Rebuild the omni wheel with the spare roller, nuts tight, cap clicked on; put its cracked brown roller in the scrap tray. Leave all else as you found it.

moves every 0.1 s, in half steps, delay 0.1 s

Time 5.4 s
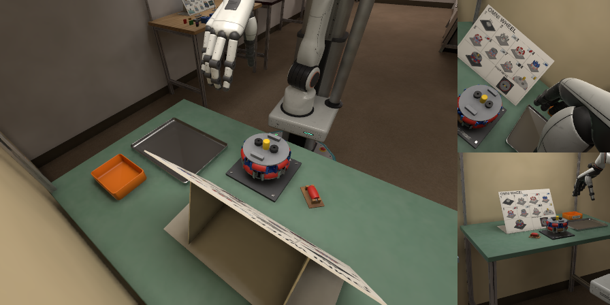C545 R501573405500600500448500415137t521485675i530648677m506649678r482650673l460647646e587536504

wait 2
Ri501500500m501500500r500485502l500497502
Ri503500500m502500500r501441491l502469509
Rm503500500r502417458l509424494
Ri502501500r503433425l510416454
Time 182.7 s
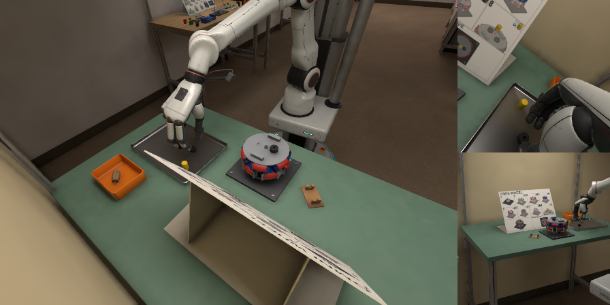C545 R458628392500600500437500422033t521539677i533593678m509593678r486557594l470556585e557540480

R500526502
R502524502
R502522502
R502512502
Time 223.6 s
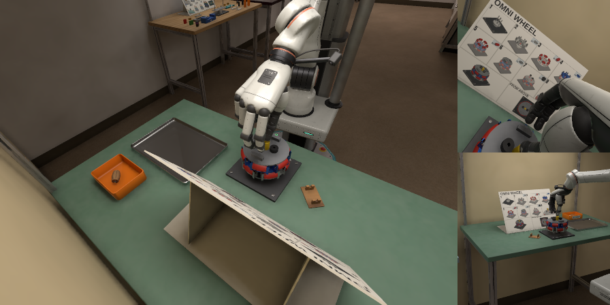C545 R517602364494600492438490423032t521540677i534593678m508593678r486557594l470555585e578536494

R522516528t500501499
R512536514t501504500m500497500
R504532506t501505500i500496500m500496500
R500516502t501503499i500499500m500499500r500500499
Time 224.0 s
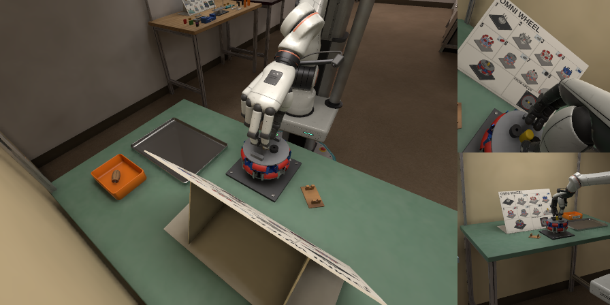C545 R520607368493599492438489423026t521543677i534590678m509590678r486557594l470555585e579536498

Rt501510497i499495499m500495498r500501497l500501497
R500500502t500501500i499500500m500499500r499500500l500500499
Rt500505499i500497499m500497499r499500498l500500498
Rt501510498i500495499m499496499r500500496l500500497
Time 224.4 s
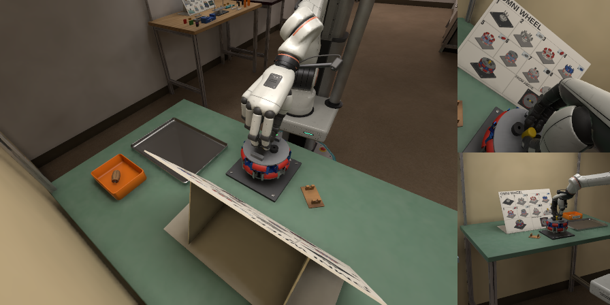C545 R520608368493599492438489423018t522548676i533588677m509587677r486557593l470556583e579536498

Rt501518494i499491498m499492497l501501496
Rt501516494i499493498r500500496l501501496
Rt501517494i499494498m500493497r500501496l501501497
Rt501516495r500501496l501501497
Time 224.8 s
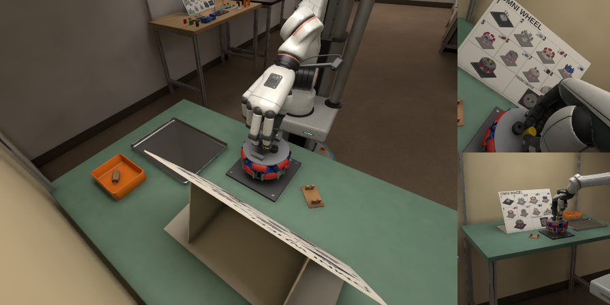C545 R520608368493599492438490423010t522553674i533582676m508584676r486557587l470557578e579536498

Rr500501496l500501497
Rm500493498r500501496l500501497
Rt501517495l500501497
Ri499494498m500492497r499501497
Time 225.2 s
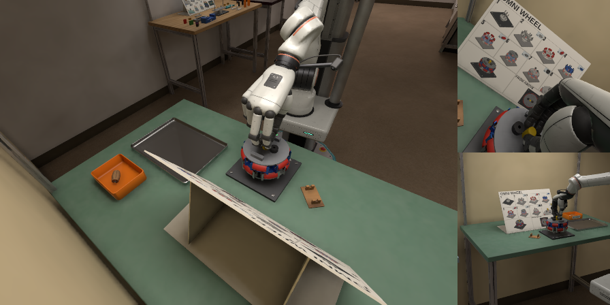C545 R520608368493599492438490423009t522553675i533582676m509583676r486558582l470558574e579536498

R498496500r499502498l500501498
R498494500
hold
Rt501517494r500502499
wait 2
Rt500509497i499497499m500496498r499500500
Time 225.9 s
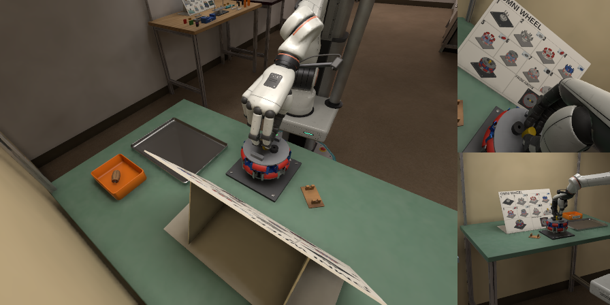C545 R520608368494599492438490423010t522552675i533583677m509584677r486561579l469560572e579536498

Rt499500500i500500501m500499500r500499500
Rt500499500i500501500m500501500
Rt500499500i500502500m500502500
Rt500499500i500503500m500503500
Rt500499500i500503500m500503500
Rt500491500i500507500m500506500r500500504l501498505
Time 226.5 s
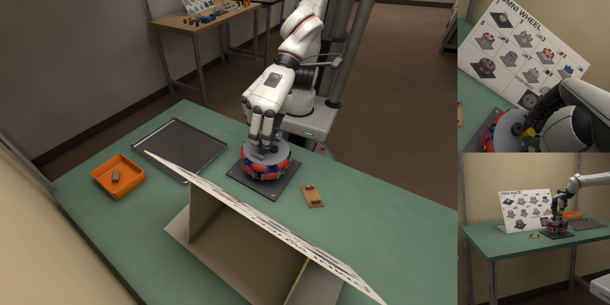C545 R520607368493599492438490423016t522549676i533585677m509586677r486560579l469560572e579536498

Rt499489500i500506501m500506501r500498505l500498505
Rt499492500i501505501m500505501r500496506l501497508
Rr500498507l500499505
R500488502t500498500i500504500m500503500r500499506l500501504
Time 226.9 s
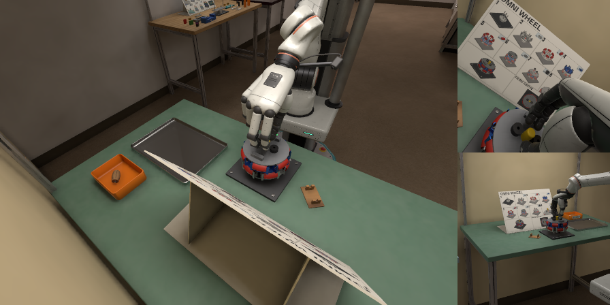C545 R520607368493599492438489423032t521539676i534592678m509593678r486557586l469556579e579536498

R502468502r500501505l501500502
R506444508502500498500t500495500i500506500m500506500r500500503l501500502
R512426516504498496500t500492500i500508500m500508500r500500503
R520418526506498494500t500494500i500505500m500505500l500499502
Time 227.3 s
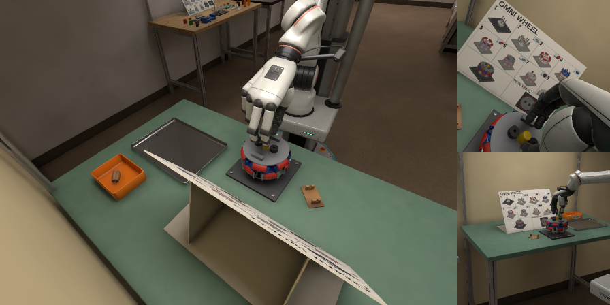C545 R521599369494600493438491422042t521535676i534598678m509598678r486557592l470557583e580536499

R525418534510500492500t500492500i500508500m500508500
R525428532510500492500t500496500i500504500m500504500
R520444526508500494500t500492500i500508500m500508500
R512466518506500496500t500488500i500511500m500511500
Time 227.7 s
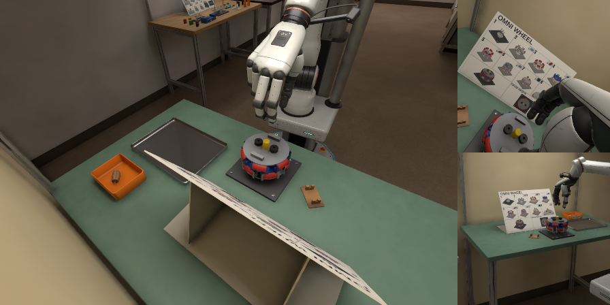C545 R526583375499600498438497422058t521527676i534606678m509606678r486557594l469556584e581536502

R504484508
hold
hold
hold
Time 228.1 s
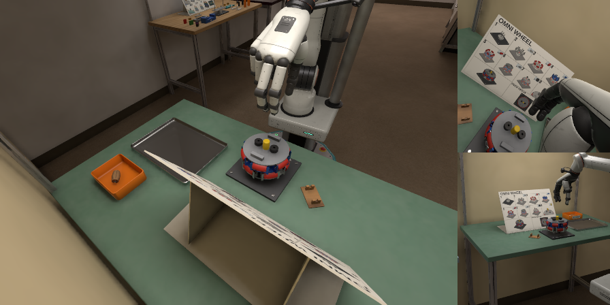C545 R527580377500600499438499422079t521516676i534616678m509617678r486557594l469556584e581536501

hold
hold
hold
hold
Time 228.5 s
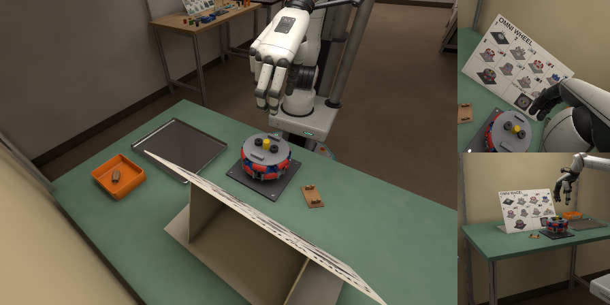C545 R527580377500600500438500422080t521516676i534617678m509617678r486557594l469556584e581536501

hold
hold
hold
hold
